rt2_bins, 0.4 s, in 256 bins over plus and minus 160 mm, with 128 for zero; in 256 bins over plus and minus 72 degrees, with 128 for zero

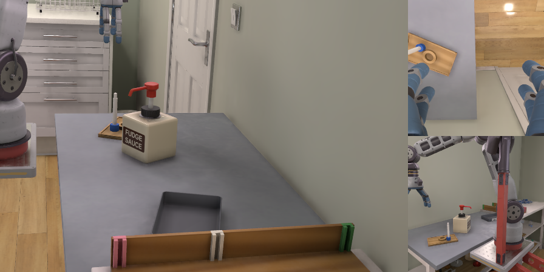R 640 382 258, 0 0 -100, 0 100 0, 123, tips 18 -70 147, 18 69 147, -18 69 147, -18 -69 147. Camera 424 -1521 600, 26 91 -33, 96 -25 7

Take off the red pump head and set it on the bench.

0 138 69 136 128 128 128 63 128 136 128 128 117 128 128 117 128 128 139 128
